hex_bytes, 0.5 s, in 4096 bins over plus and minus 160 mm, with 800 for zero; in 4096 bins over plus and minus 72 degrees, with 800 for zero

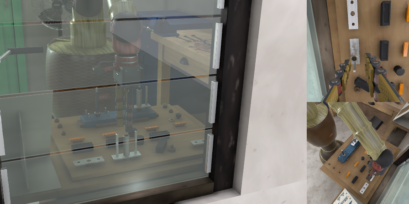R -68 466 1102, 0 100 1, -39 -1 92, 31. Base. Camera 596, 1 34 94, 100 -2 0

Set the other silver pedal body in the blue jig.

82A7BC80A800800800C4B800800800
